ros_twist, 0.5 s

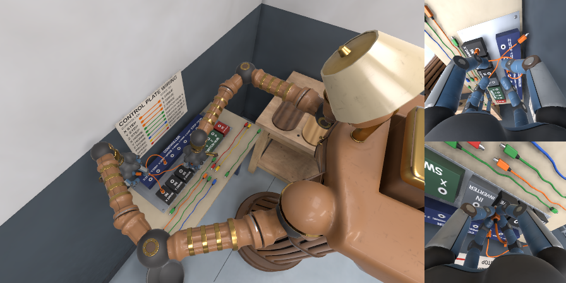R 617 102 124, 18 9 -98, 32 94 15, 9, tips 0 -14 178, 15 0 178, 1 15 178, -14 0 177. L 783 327 243, -8 -19 -98, 90 40 -15, 44, tips 0 31 179, 32 0 180, 0 -32 179, -32 0 179. Base. Camera 230 510 1221, 28 -46 -84, -86 -50 -1

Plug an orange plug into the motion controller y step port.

right_twist: {linear: {x: 0.079, y: 0.153, z: -0.019}, angular: {x: -0.01, y: 0.04, z: -1.01}}
right_gripper: {position: 0.000}
right_thumb: {thumb_x: 0.000, thumb_y: 0.000, thumb_z: 0.000}
right_index: {index_x: 0.000, index_y: 0.000, index_z: 0.000}
right_middle: {middle_x: 0.000, middle_y: 0.000, middle_z: 0.000}
right_ring: {ring_x: 0.000, ring_y: 0.000, ring_z: 0.000}
left_twist: {linear: {x: -0.161, y: 0.156, z: 0.053}, angular: {x: -0.01, y: -0.01, z: 0.29}}
left_gripper: {position: 0.043}
left_thumb: {thumb_x: 0.000, thumb_y: 0.000, thumb_z: 0.000}
left_index: {index_x: 0.000, index_y: 0.000, index_z: 0.000}
left_middle: {middle_x: 0.000, middle_y: 0.000, middle_z: 0.000}
left_ring: {ring_x: 0.000, ring_y: 0.000, ring_z: 0.000}
cmd_vel: {linear: {x: 0.000, y: 0.000}, angular: {z: 0.000}}
